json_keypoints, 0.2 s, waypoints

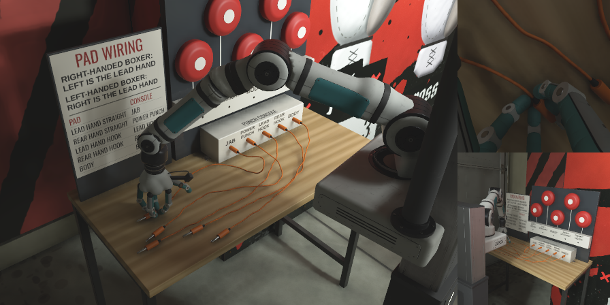R 628 335 18, 1 3 -100, 11 99 3, 93, tips 0 -119 127, 12 -4 147, 13 18 148, -13 19 148, -11 -4 147. Base. Camera -245 955 942, 56 -61 -56, -73 -68 1
{"arm": {"points": [627.5, 330.8, 138.4, 621.6, 278.6, 16.6, 634.6, 391.1, 20.4], "thumb": [0.0, -118.7, 127.0], "index": [11.8, -3.8, 146.9], "middle": [13.3, 18.2, 148.0], "ring": [-13.0, 18.6, 147.8], "little": [-11.5, -3.7, 146.8]}, "base": [0.0, 0.0, 0.000]}

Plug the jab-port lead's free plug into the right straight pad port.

{"arm": {"points": [627.7, 330.8, 152.4, 622.6, 286.4, 30.8, 633.8, 383.4, 34.2], "thumb": [0.0, -118.7, 126.9], "index": [12.4, -3.9, 146.7], "middle": [-2.6, 13.9, 142.9], "ring": [2.7, 13.4, 141.8], "little": [-11.6, -3.6, 146.7]}, "base": [-0.4, 0.1, 0.000]}
